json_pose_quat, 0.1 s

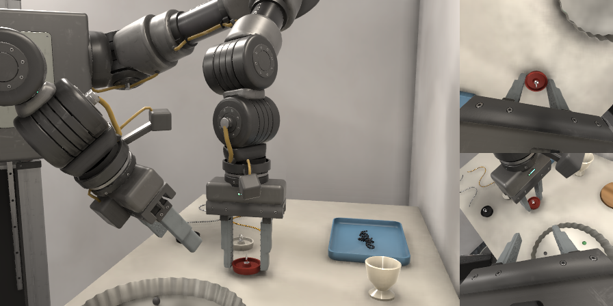R 513 172 90, -12 66 -74, 98 17 0, 64. L 492 297 20, 0 0 -100, -68 -73 0, 44. Camera 1077 -75 298, -85 50 -17, 51 86 -1
{"right": {"position": [0.513, 0.172, 0.090], "rotation": [0.275, -0.600, -0.715, -0.230], "gripper": 0.064}, "left": {"position": [0.492, 0.297, 0.020], "rotation": [0.001, 0.931, -0.365, -0.001], "gripper": 0.044}}

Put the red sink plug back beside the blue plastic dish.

{"right": {"rotation": [0.274, -0.600, -0.715, -0.231]}, "left": {"position": [0.492, 0.297, 0.043], "gripper": 0.040}}
